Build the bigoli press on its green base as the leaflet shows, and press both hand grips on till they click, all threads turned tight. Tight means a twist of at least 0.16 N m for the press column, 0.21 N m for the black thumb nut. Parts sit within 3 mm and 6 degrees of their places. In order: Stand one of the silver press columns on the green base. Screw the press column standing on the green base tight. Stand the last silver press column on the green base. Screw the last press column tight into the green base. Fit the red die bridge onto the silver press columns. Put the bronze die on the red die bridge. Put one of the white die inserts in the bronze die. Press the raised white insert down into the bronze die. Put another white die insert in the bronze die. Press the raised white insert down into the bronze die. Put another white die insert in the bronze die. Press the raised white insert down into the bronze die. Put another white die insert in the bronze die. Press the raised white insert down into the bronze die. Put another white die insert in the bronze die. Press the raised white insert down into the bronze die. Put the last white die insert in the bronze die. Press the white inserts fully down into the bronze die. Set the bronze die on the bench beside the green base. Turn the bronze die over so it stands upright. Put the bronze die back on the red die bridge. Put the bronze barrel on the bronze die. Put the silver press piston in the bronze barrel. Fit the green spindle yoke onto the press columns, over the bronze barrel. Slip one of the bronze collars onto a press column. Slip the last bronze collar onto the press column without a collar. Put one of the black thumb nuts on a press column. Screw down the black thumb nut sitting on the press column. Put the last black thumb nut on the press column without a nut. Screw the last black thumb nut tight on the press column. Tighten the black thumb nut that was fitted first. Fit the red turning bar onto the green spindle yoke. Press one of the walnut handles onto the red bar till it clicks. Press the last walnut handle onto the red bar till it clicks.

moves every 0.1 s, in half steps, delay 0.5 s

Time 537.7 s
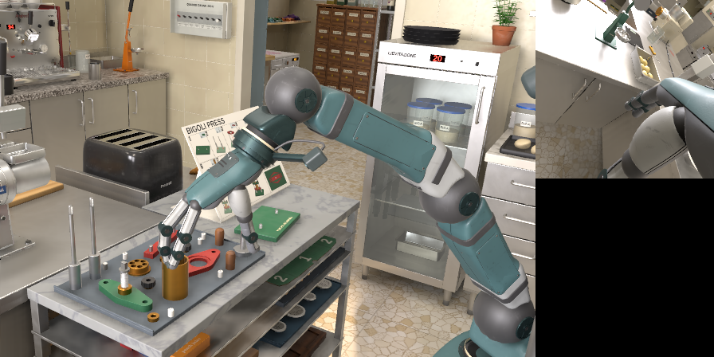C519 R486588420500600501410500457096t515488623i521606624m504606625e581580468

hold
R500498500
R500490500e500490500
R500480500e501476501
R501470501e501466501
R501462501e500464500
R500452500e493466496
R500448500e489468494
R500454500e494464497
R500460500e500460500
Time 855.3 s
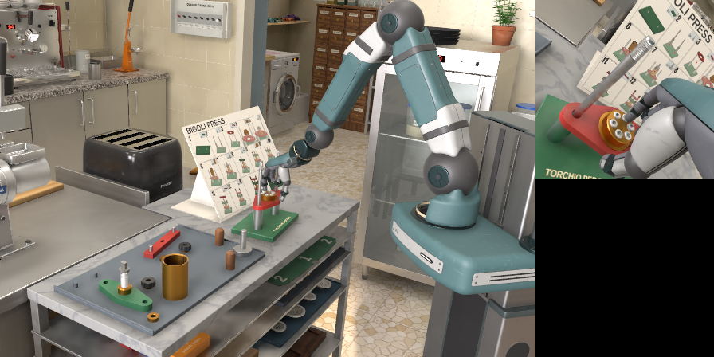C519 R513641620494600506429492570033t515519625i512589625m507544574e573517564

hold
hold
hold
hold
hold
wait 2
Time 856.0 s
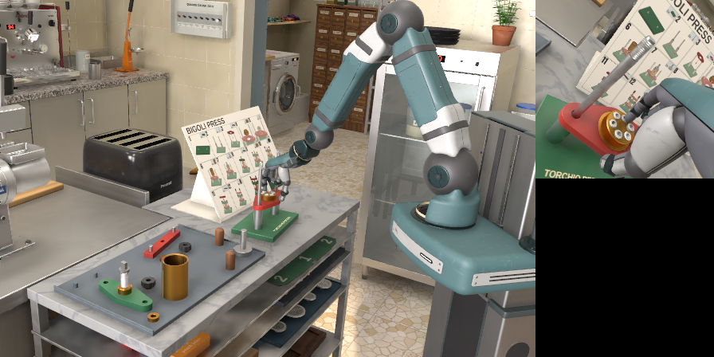C519 R513641620494600506429492570032t515519625i512589625m507544574e573518564

R503526468
R500514470
R499500471
R498486474
R493486480
R489498488
R493520490i505464489
R498536487
R505546479i504473491
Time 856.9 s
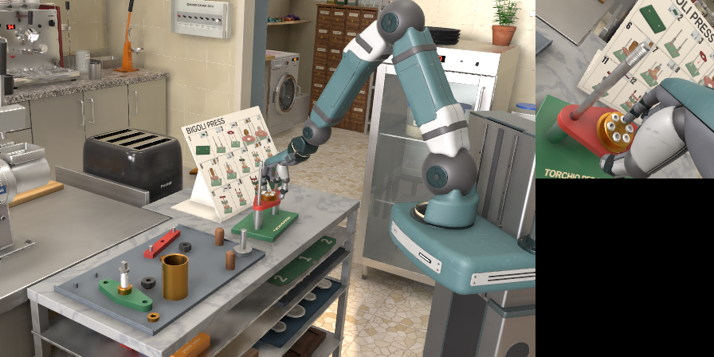C519 R512639620497600503429496570031t515519625i513585625m507544574e574517563

R508550474i503474492
R510548470
R513546468
R512548469
hold
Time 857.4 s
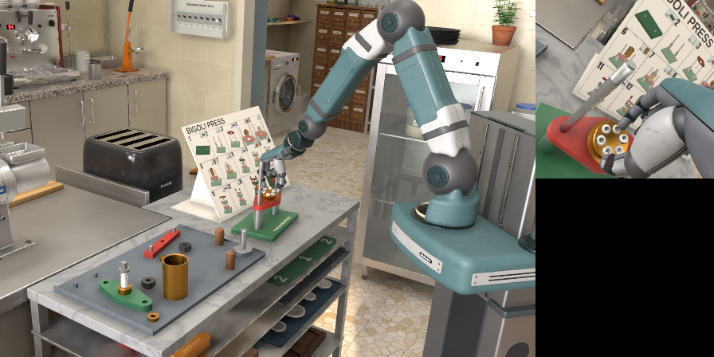C519 R510637623497600503429496570023t515519625i518571625m507544574e574517564

Ri500469491
hold
R510544473i500469491
R509534476
R509520478
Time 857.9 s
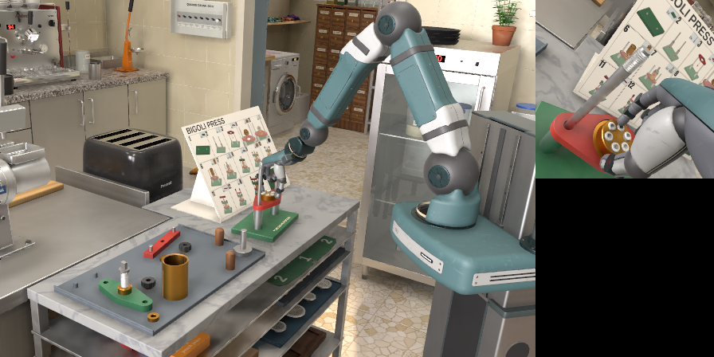C519 R510640622495600505429493570025t515519625i520575626m507544574e572518565

R507506482
R509492486i502468491
R521488487494502492500
R535494487494504495500
R546510488495506496500
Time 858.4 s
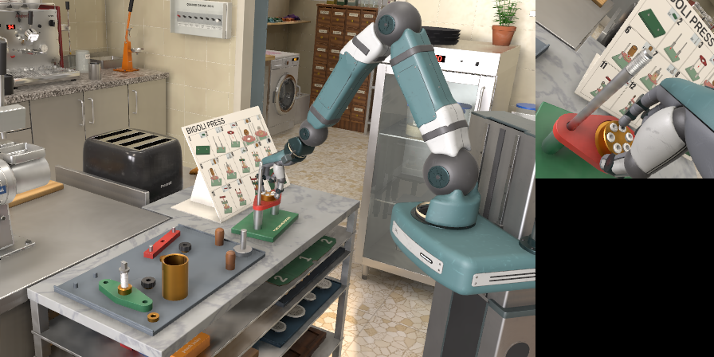C519 R509640622495600504429494570026t515519625i517576626m507544574e572518565

R549524489495506494500
R545544490i501470491
R539558489
R537564490i500462490
R536556488i501455489
